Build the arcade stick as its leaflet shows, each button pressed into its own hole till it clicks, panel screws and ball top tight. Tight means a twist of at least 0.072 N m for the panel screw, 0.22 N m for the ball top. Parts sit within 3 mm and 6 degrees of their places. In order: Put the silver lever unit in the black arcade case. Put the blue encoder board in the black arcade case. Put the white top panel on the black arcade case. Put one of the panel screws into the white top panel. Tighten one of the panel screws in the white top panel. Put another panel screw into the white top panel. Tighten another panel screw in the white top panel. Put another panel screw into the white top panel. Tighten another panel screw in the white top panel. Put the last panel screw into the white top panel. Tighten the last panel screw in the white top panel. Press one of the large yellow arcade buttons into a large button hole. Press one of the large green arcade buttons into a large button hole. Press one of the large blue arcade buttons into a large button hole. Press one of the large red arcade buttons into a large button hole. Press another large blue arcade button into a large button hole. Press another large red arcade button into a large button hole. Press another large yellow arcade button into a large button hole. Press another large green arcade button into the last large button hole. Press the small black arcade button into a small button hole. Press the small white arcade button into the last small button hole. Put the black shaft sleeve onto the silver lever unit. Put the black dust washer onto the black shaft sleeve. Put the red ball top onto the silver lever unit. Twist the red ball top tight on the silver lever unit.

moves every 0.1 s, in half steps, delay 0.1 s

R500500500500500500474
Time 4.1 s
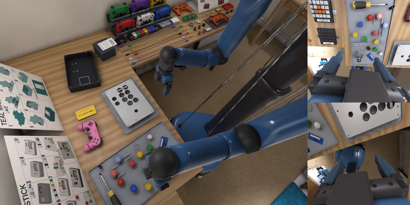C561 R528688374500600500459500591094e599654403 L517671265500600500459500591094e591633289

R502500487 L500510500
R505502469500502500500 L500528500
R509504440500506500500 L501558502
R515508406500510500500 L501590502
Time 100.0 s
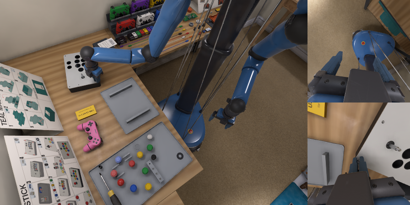C561 R432724404499600500421499562008e512668413 L621738344500600500411500545094e656656412

R503502500500602500500
R503502500500602500500
R503502500500602500500
R503502500500602500500
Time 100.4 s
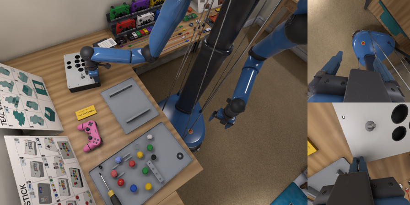C561 R432724404499600500487500599008e512668413 L621738344500600500411500545094e656656412

R502502499500600500500
R502502499500600500500
R502502499500600500500
R502502499499602498500
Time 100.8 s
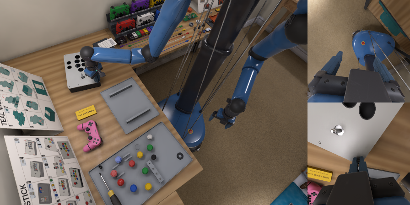C561 R432724404500600501560500580008e512668413 L621738344500600500411500545094e656656412

R502502499499602498500
R502502499500600500500
R502502499500600500500
R502502499500594500500
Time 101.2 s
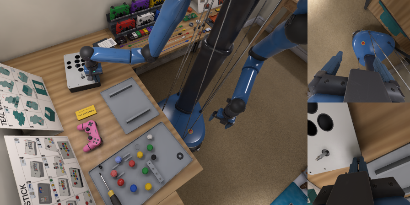C561 R432724404500600500599500515008e511668413 L621738344500600500411500545094e656656412

R502502499500580500500
R502502499500570500500
R502502499499570498500
R502502499499566498500
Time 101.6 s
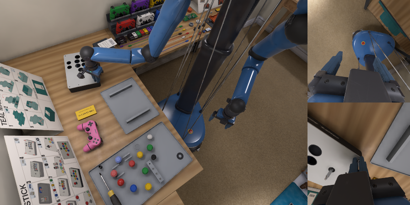C561 R432724404500600500589500454008e512668413 L621738344500600500411500545094e656656412

R503502500500560500500
R503502500500552500500
R502502499500546497500
R502502499500542497500
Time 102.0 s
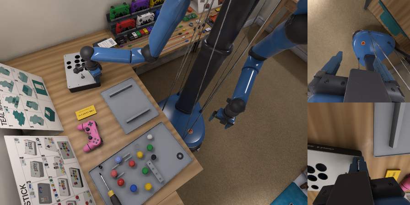C561 R432724404500600500559500419008e512668413 L621738344500600500411500545094e656656412

R502502499500542500500
R502502499500532500510
R502502499500514500507
hold
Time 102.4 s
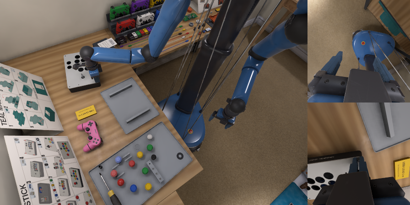C561 R432724404500600500533500406008e511668413 L621738344500600500411500545094e656656412

hold
hold
hold
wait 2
R500484500
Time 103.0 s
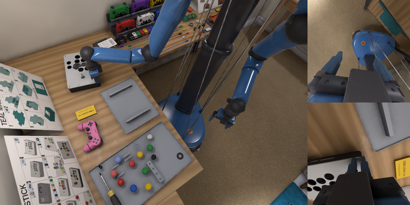C561 R432724404500600500532500405015e512668413 L621738344500600500411500545094e656656412

R500462500
R497426500
R494400500
R469400497
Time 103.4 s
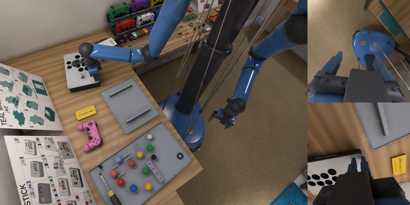C561 R432716404500600500532500405015e511668413 L621738344500600500411500545094e656656412

R438412492499500498506
R414430481499496498500
R409448464502486499500
R449470428502466499500
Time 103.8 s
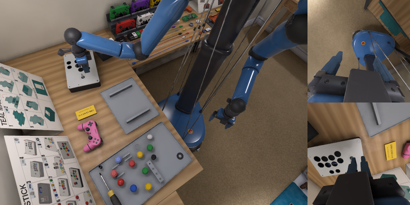C561 R420697402500600499533499406015e496662411 L621738344500600500411500545094e656656412

R498488392500450500500
R529496379498444501500
R540496377498444501500
R547498382498446501500
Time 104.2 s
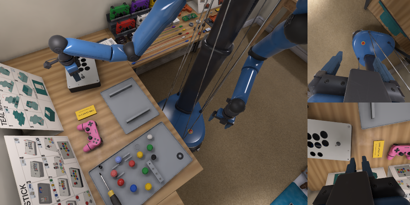C561 R416693381501600500562499422021e489657402 L621738344500600500411500545094e656656412

R549500385500448500500
R553502390500450500500
R557500391499452498500
R567500394499454498500
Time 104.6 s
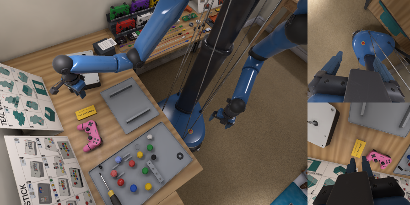C561 R427693355500600501588500453021e494657392 L621738344500600500411500545094e656656412

R574498396497454500500
R579500402498454501500
R584500408500454500500
R590500414499454498500
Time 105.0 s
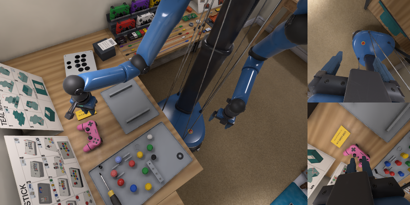C561 R443693332500600501599500487021e500657383 L621738344500600500411500545094e656656412

R593498418499454498500
R597500423499452498500
R601500428500452500500
R605500432500450500500
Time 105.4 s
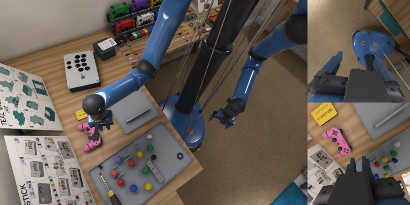C561 R464693314500600501597500523021e508657376 L621738344500600500411500545094e656656412

R607498438499448498500
R611498443499446498500
R611500445499444498500
R610500444499442498500
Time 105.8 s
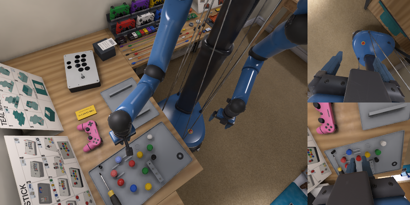C561 R488692300500600501581500559021e517657370 L621738344500600500411500545094e656656412

R609500440500440500500
R600498429500442500500
R583498425499448498500
R558498438499462498500
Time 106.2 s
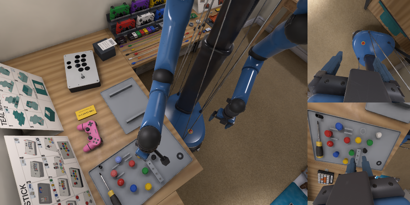C561 R512693286499600501547500589021e526653362 L621738344500600500411500545094e656656412

R536500459500476500500
R514500480499488498500
hold
R498498501
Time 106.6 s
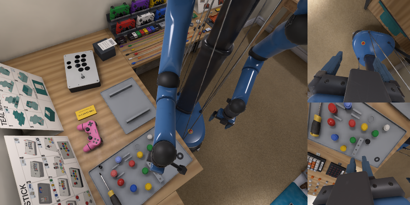C561 R521693276500600501527499596021e530648354 L621738344500600500411500545094e656656412

hold
R500500500
R499510498e499508498 L500510500e500510500
R500524500e500522497 L500524500e500524500
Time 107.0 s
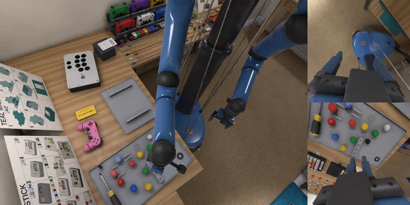C561 R521693276500600500527500596021e530648354 L621738344500600500411500545094e656656412

R500538500e500536500 L500538500e500536500
R500548500e500540500 L500548500e499542498
R500546500e500540500 L500546500e499542498
R500540500e500540500 L500540500e500540500
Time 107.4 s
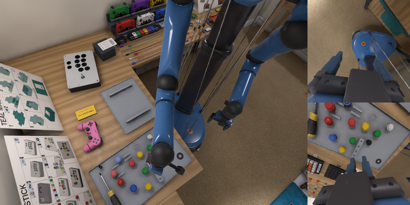C561 R521701276500600500527500596021e530655354 L621746344500600500411500545094e655663412

R500540500e500540500 L500540500e500540500
R498538501e500540500 L500538500e500540500
R498534501e500538500 L500534500e501538502
R500524500e500536497 L501524502e501536504
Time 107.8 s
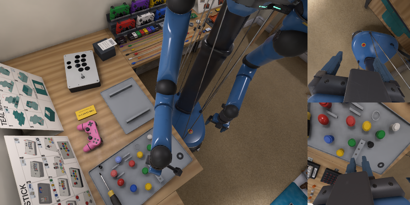C561 R521710276500600500527500596021e529663354 L621755344500600500411500545094e655672412

hold
hold
L500500500
hold
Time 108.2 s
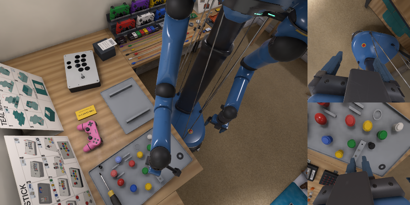C561 R521713276500600500527500596021e529668354 L621758344500600500411500545094e655676412

hold
R500512500
R500526500
R500542503
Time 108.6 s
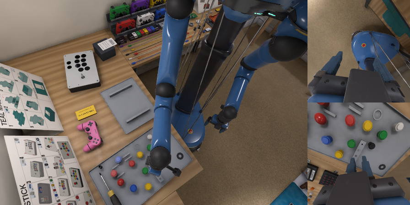C561 R521714276500600500527500596021e529668354 L621758344500600500411500545094e655676412

R500554503
R500548503
R500530500
R500514500
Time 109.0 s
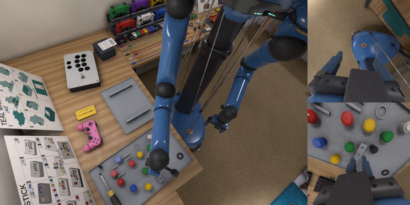C561 R521724276500600500527500596021e530669355 L621758344500600500411500545094e655676412

hold
hold
hold
R500516500501504502500
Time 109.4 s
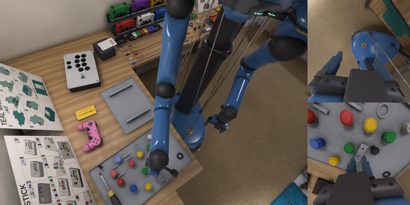C561 R521726276500600500527500596021e530669356 L621758344500600500411500545094e655676412

R502532499500508503500
R502534499498506501500
R500530500
R500516500
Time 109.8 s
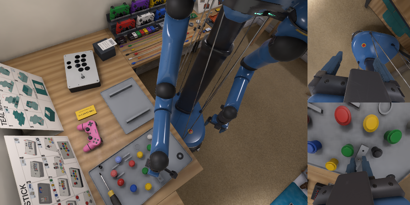C561 R521732276499600500531500595021e530669356 L621758344500600500411500545094e655676412

R500504500
hold
R500500500500500500479
hold
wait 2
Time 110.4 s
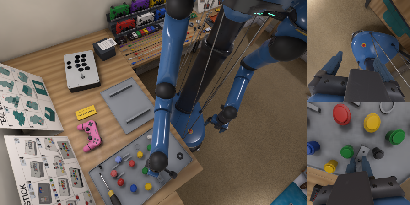C561 R521733276499600500531500595021e530669355 L621758344500600500411500545094e655676412

hold
hold
R500494503
R500484503
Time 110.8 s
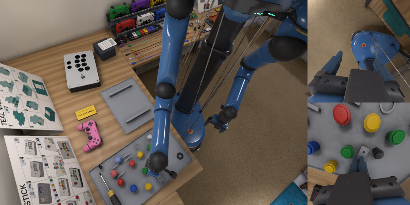C561 R521733276499600500531500595008e530669355 L621758344500600500411500545094e655676412

R500468500
R500450497
R500434500
R500422500
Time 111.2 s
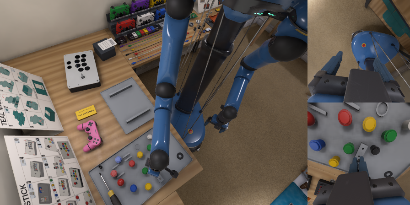C561 R521725276499600500531501595008e530670356 L621758344500600500411500545094e655676412

R500430500
R500450500
R500474500
R500490500
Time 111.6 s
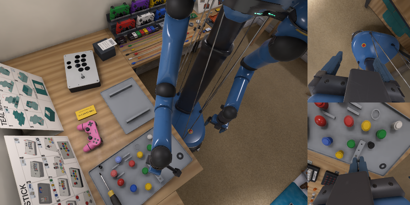C561 R521712276499600500531501595008e530668354 L621758344500600500411500545094e655676412

hold
R500500500
hold
B499498500
B494489500
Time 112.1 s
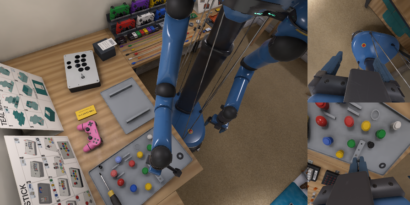C561 R521711276499600500531500595008e530668354 L621758344500600500411500545094e655676412

L498500501 B488478500
B483470500
B482467500
B482468500
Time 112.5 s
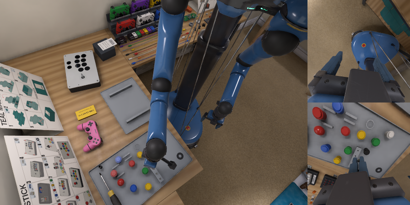C561 R515711285499600500531500595008e525668362 L615759353500600500411500545094e650676420

B486474500
B492485500
hold
hold
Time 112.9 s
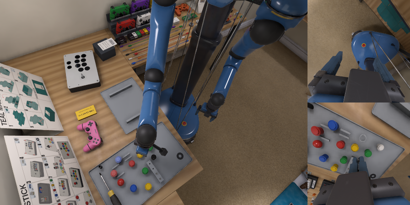C561 R508711296499600500531501595008e517668373 L608758363500600500411500545094e643676431

hold
hold
hold
hold
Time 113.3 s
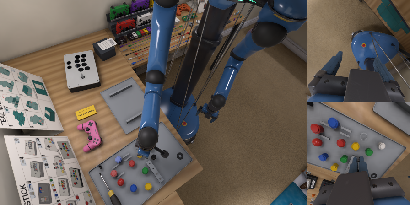C561 R509711294499600500531500595008e517668372 L609759362500600500411500545094e643676430

hold
hold
hold
hold
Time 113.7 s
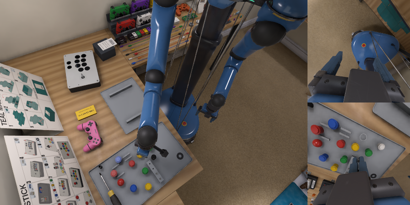C561 R508711294499600500531500595008e517668372 L609759362500600500411500545094e643676430

R487498516500498500500
R470498533500494500500
R446500554499492498500
R425500569502488499500
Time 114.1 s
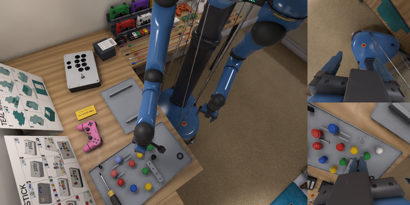C561 R504711299499600500528501596008e516670375 L609759362500600500411500545094e643676430

R404502566502486499500
R389500552500484500500
R384500546501484502500
R385500547501484502500
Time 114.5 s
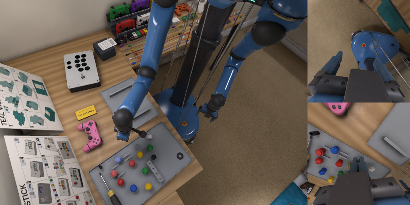C561 R482711312500600499517501599008e508676384 L609759362500600500411500545094e643676430

R388500550500486500500
R390500556500488500500
R392498565501488502500
R396498569501486502500
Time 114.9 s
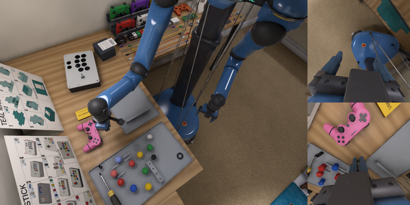C561 R457711324500600500507500600008e498676389 L609759362500600500411500545094e643676430

R403500574500488500500
R407500582500488500500
R410500586501488502500
R413500589501488502500
